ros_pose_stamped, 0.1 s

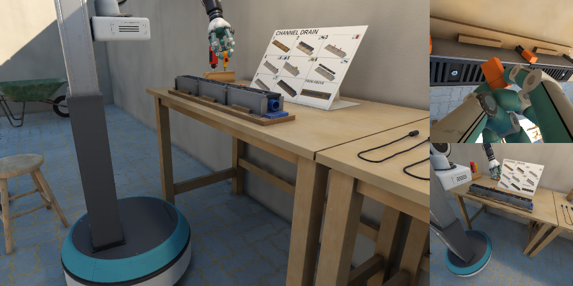R 467 -139 1049, 4 -45 -89, -47 -79 38, 18, tips 0 29 97, 15 -4 150, 5 -10 114, -6 -9 116, -16 -4 151. Base. Camera -107 -1252 1100, 40 85 -34, 90 -43 -1
pose: {position: {x: 0.4670, y: -0.1387, z: 1.0493}, orientation: {x: 0.944, y: -0.233, z: 0.074, w: 0.222}}
gripper: {position: 0.0182}
thumb: {thumb_x: 0.0000, thumb_y: 0.0287, thumb_z: 0.0968}
index: {index_x: 0.0153, index_y: -0.0043, index_z: 0.1499}
middle: {middle_x: 0.0053, middle_y: -0.0104, middle_z: 0.1144}
ring: {ring_x: -0.0061, ring_y: -0.0090, ring_z: 0.1155}
little: {little_x: -0.0164, little_y: -0.0045, little_z: 0.1505}
base: {forward: 0.0000, left: 0.0000, turn_left: 0.000}

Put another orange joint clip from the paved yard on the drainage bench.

pose: {position: {x: 0.4828, y: -0.0832, z: 1.0389}, orientation: {x: 0.941, y: -0.191, z: 0.054, w: 0.273}}
gripper: {position: 0.0181}
thumb: {thumb_x: 0.0000, thumb_y: 0.0279, thumb_z: 0.0988}
index: {index_x: 0.0086, index_y: -0.0039, index_z: 0.1475}
middle: {middle_x: -0.0040, middle_y: -0.0115, middle_z: 0.1065}
ring: {ring_x: 0.0030, ring_y: -0.0103, ring_z: 0.1079}
little: {little_x: -0.0087, little_y: -0.0034, little_z: 0.1476}
base: {forward: 0.0000, left: -0.0001, turn_left: 0.000}
